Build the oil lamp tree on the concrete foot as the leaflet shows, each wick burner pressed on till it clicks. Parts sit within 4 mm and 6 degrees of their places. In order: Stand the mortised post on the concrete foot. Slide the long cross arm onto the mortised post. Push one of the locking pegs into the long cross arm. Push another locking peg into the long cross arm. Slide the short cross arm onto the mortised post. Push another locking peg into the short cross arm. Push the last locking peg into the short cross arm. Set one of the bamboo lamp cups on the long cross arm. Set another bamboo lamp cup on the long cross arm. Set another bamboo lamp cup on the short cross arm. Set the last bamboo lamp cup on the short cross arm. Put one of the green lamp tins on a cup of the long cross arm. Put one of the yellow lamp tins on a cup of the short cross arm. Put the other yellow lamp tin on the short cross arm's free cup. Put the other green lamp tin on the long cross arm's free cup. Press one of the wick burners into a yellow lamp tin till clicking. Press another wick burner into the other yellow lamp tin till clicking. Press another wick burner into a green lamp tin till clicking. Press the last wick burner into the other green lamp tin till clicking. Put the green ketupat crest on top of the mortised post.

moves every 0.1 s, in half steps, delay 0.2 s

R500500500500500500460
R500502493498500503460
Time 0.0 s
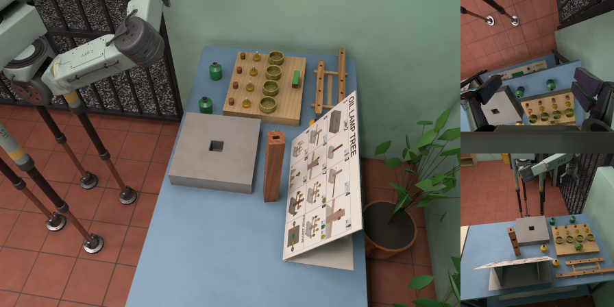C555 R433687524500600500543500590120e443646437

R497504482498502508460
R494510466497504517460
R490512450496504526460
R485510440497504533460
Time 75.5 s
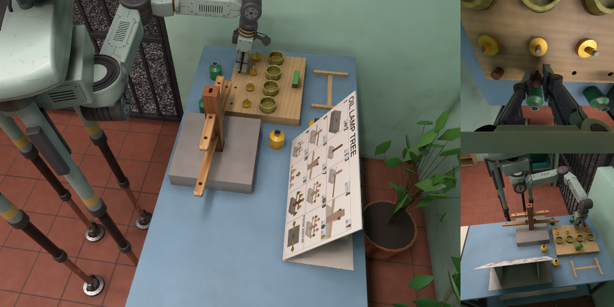C555 R507735518487599502485500401019e425669511

R501450459499464502500
R500454449499462502500
R501458444500462500500
R502458443500462500500
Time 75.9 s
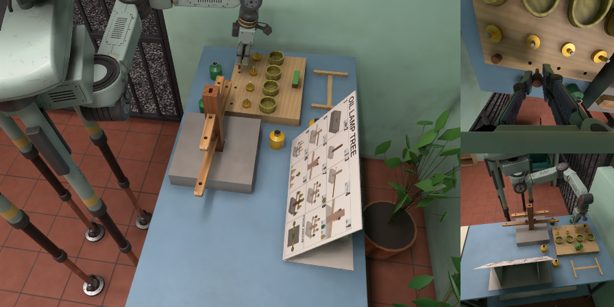C555 R507724512486599499505500400019e425662510

R502460443497462501500
R501462440497462501500
R501464440500462500500
R501464440500462500500
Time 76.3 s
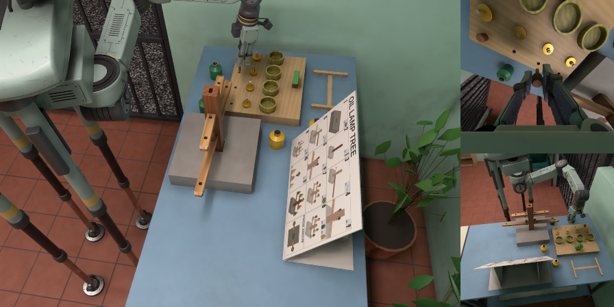C555 R507714499487599495533500406019e425656508

R501464440497462501500
R499464439497462501500e502476489
R498466441500462500500e504494498
R496464440500462500500e503498499
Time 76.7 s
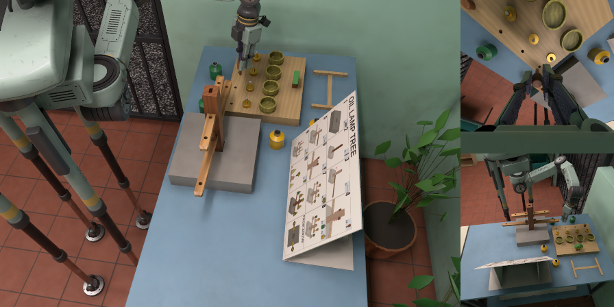C555 R507706486489599492559500419019e425649506

R495464439499462502500e502492497
R494464440499462502500e505498499
R491464441500462500500e502492497
R488466442498462499500e500492496
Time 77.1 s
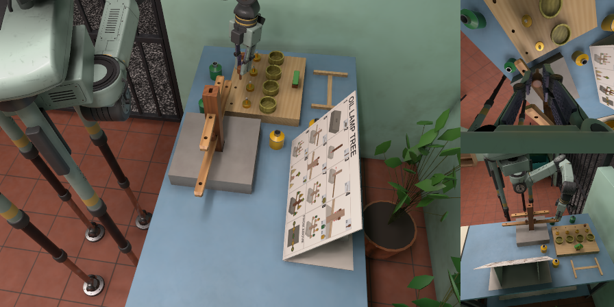C555 R506698472492599489580500440019e425647505

R484464441497462501500e499494497
R481464442497462501500e503500499
R476466446499462502500e498498499
R468468448499462502500e496500500
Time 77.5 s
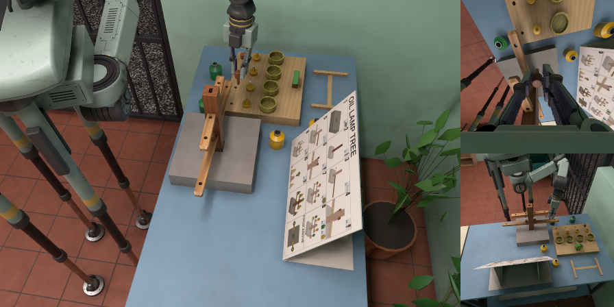C555 R504690459496599487594499465019e425645504

R460468453500462500500e487500502
R453472458500462500500e472486497
R451476461499462502500e465482496
R453480465497466501500e478498501
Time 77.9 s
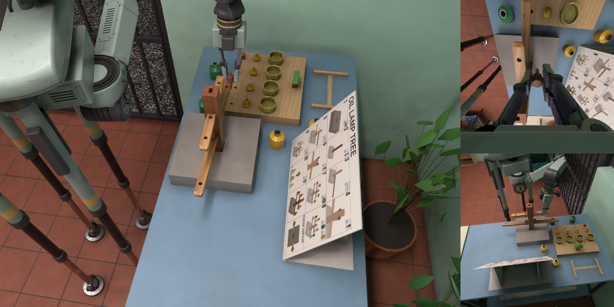C555 R497683448500599486600499493019e424645504

R464488474497474501500e484504504
R474498482499480502500e484498500
R487508490499490502500
R496514495
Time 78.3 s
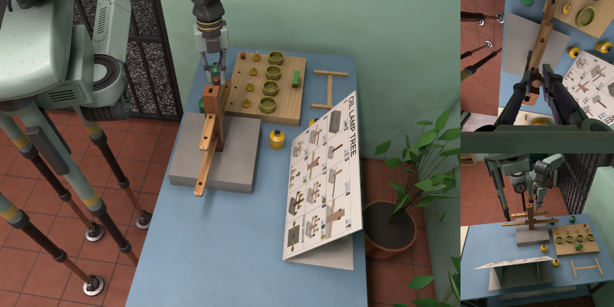C555 R487679440503599486598499518019e418643504

R500510500
hold
R500500500500500500500
hold
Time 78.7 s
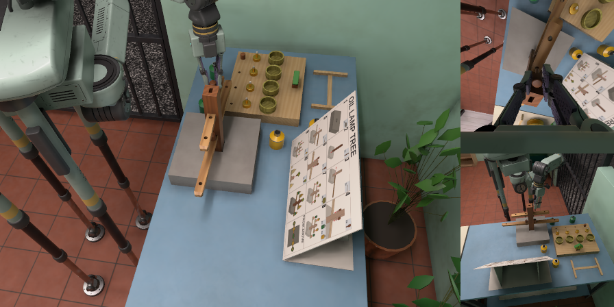C555 R486681439503599486597500523019e417643504

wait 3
R500510496
R501520491500498500500
R501524494
R501524498
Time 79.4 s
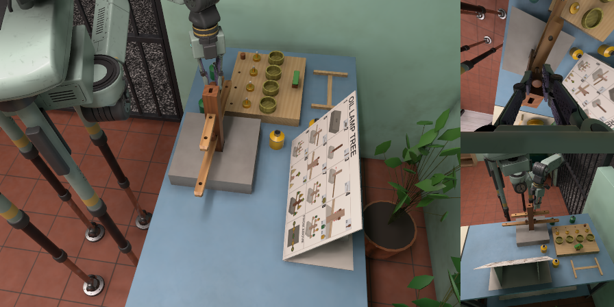C555 R486682438503599486597500523019e417643504

R500528500
R500532500
R500530500
R500522500
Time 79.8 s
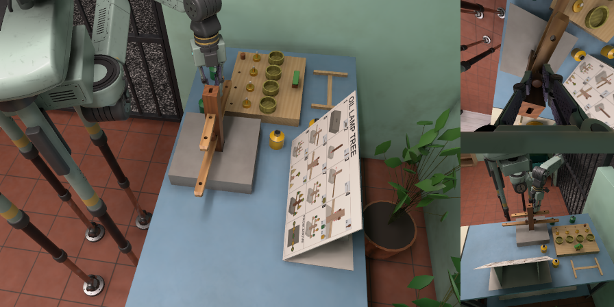C555 R486687438503599486597500523019e417644504

R500510500
hold
hold
hold
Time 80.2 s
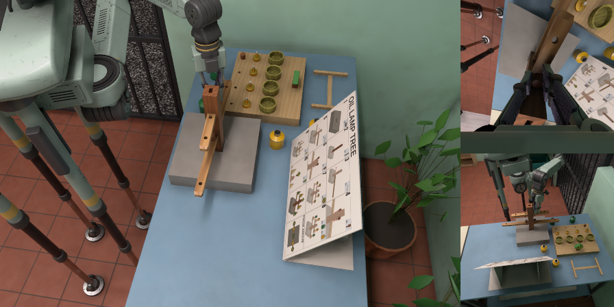C555 R486692438503599486597500523019e417646505

hold
hold
hold
R500500500500500500509
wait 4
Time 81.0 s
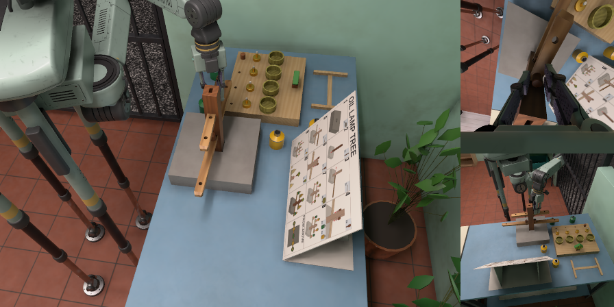C555 R486692438503599486597500523026e417646505

hold
R500486504
R499470509
R500460512500504500500
R501460517502510501506
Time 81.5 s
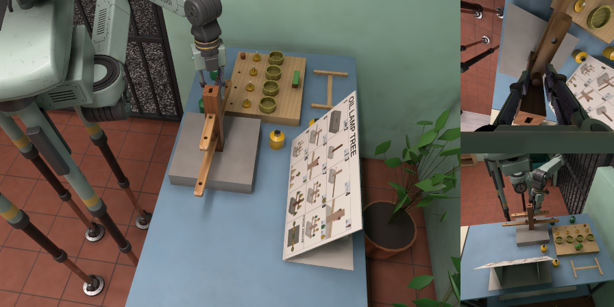C555 R486690438504599486597500523028e416646505

R508474537502520501500e507518509
R514492555500528500500
R518508567500534500500
R517516569500536500500
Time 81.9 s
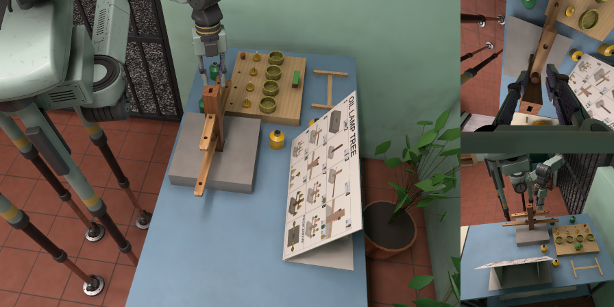C555 R487683445502599486599500512034e416646505

R516522570502538501500e495524509
R518524571502540501500e488510504
R517526569503538499500e488498500
R519528570501538498500e490502501
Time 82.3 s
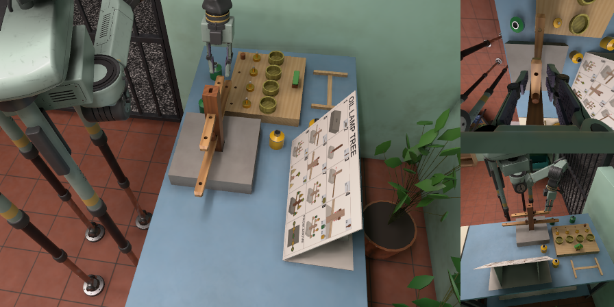C555 R491687460498599486599500485034e416655508

R517528569501536498500e492496498
R517528569501538498500e496500500
R517528566503538499500e503506502
R517530566502538501500e504498500
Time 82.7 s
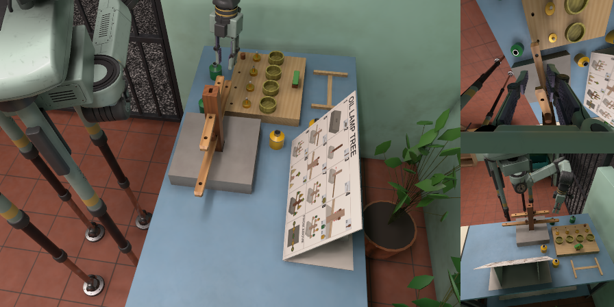C555 R494693475494599487590500457034e414655509

R517530569500538500500e509502501
R517526569501536498500e509502501
R517528569501538498500e508496498
R518528567503538499500
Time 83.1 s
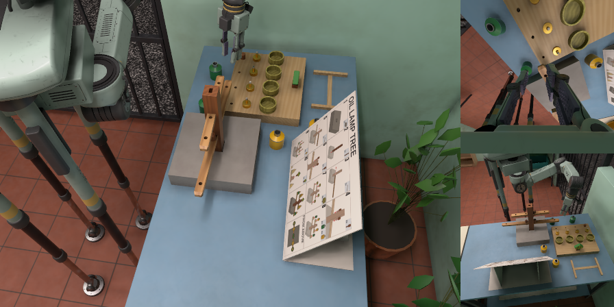C555 R498699490490599489575500433034e416656509

R518530567503538499500
R518530567501538498500e518508501
R517530569501538498500e518494497
R517528566501538498500
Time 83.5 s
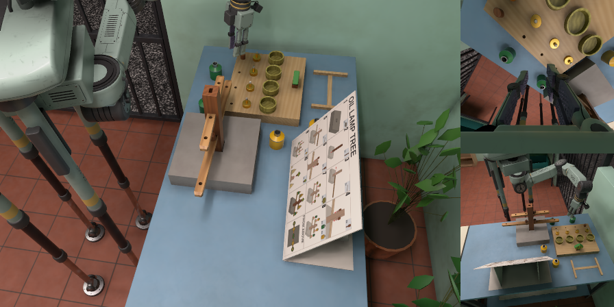C555 R502706505488599492552500415034e419658509

R517530566501538498500
R517534566503538499500
R518534564503536499500
R518538564500538500500
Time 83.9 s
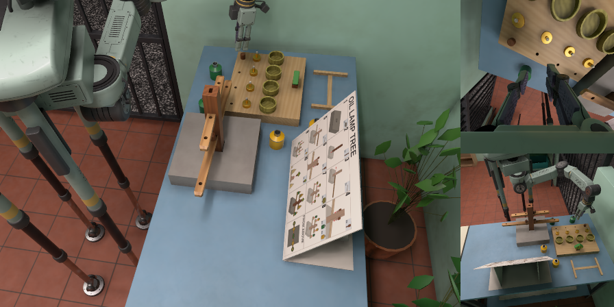C555 R505712520487599496526499404034e424660509

R516542559500538500500
R515546553501536498500
R512542538501530498500
R506540522503522499500
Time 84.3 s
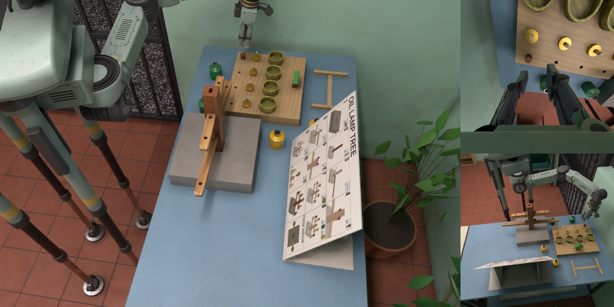C555 R508720532485599499502499400034e430665510

R505530508
R502522501
R501512498
hold
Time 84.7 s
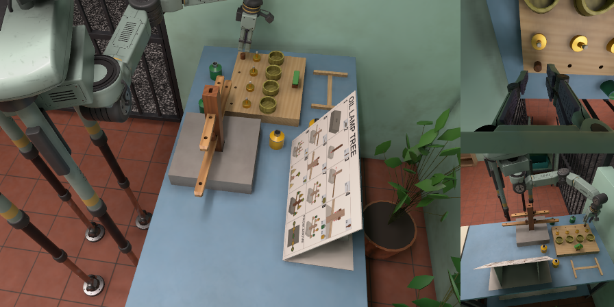C555 R510728538486599502486500401034e432669510

hold
hold
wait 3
R500514500498502499500
R500528500
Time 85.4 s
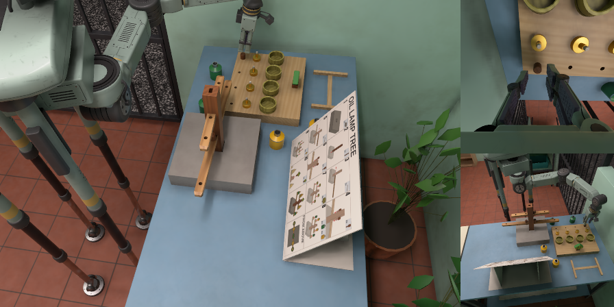C555 R510730538486599502486500401034e432670510

R500542500
R500546500
R500538500
R500524500
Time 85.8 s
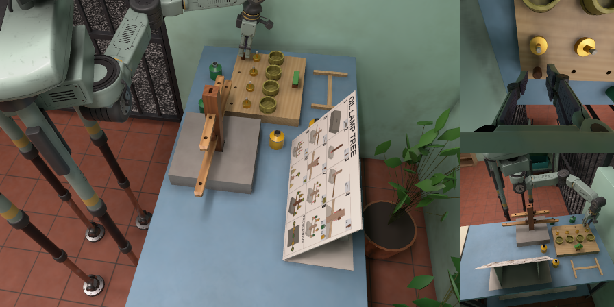C555 R510737538487599502485500401034e432673511

R500510500
R500502500
R500500500500500500482
hold
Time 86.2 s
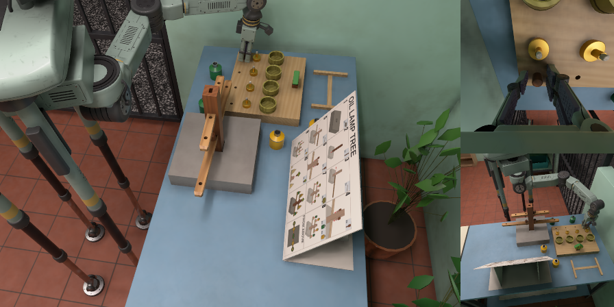C555 R510741538487599502485500401034e432676511

hold
hold
hold
hold
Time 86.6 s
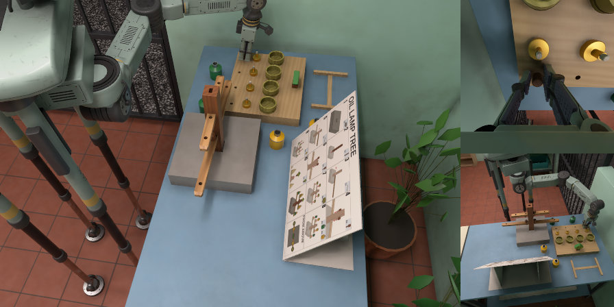C555 R510741538487599502485500401020e432676511

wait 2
R500484500
R500470500
R500460500
R498460499
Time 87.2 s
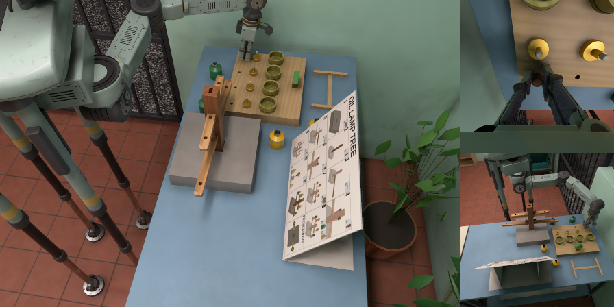C555 R510740538487599502485500401019e432675511

R497464489500502500500
R496470472500504500500
R495466446500508500500
R495460422499514502500
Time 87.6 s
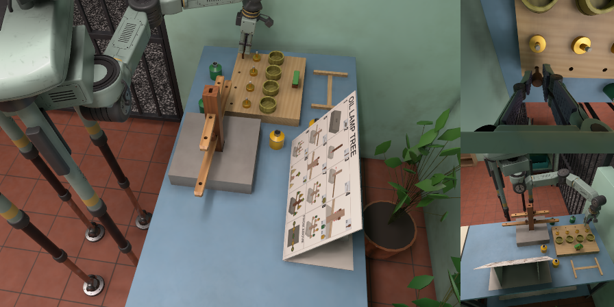C555 R510732538487599502485500401019e431671511

R495458406499520502500
R497458400500522500500
R498462398500522500500
R499462397497524501500
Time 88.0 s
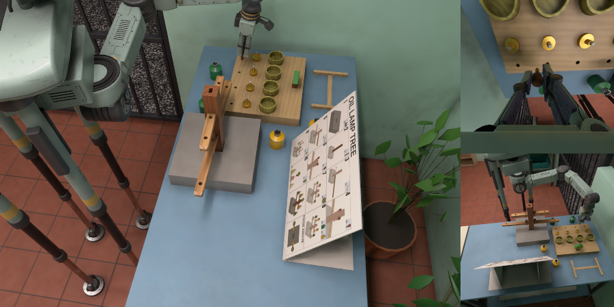C555 R509723521487599504474500403019e427665510

R500464395497526501500
R502464392499528502500
R503464393499528502500
R502464392497528501500
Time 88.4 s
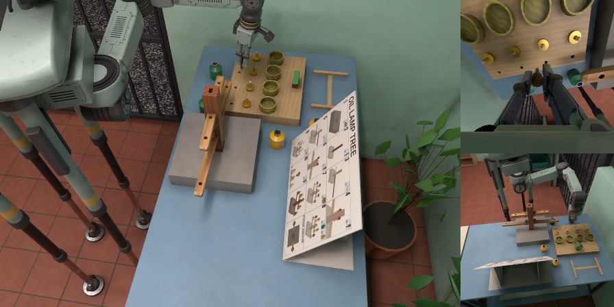C555 R509715499488599506457500410019e427660509

R499466392497528501500
R500466395500528500500e541486485
R500466395500528500500e545484483
R499466392497530501500
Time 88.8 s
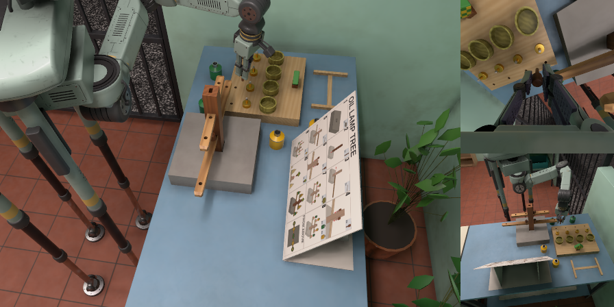C555 R509707475489599508439500421019e433654506

R496466393497530501500
R494466396499528502500
R491464394500530500500
R486462394498532499500
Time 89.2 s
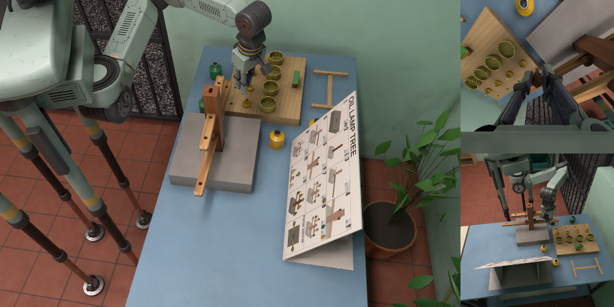C555 R508700452492599511423500436019e443650502

R480460397497530501500
R471458404499530502500
R457454412500530500500
R444454427500526500500
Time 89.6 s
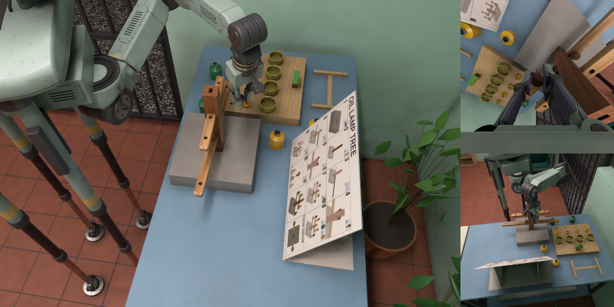C555 R505691430494599512411500455019e455644493

R430456458497520501500
R424464487497512501500
R437478509499506502500
R458492517499504502500
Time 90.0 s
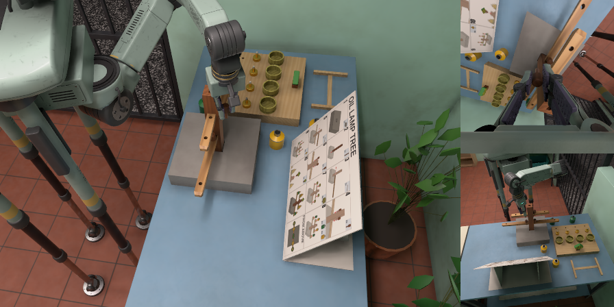C555 R494681414497599514404501474019e459638487

R480506514
R494514506
R500512500
R500504500
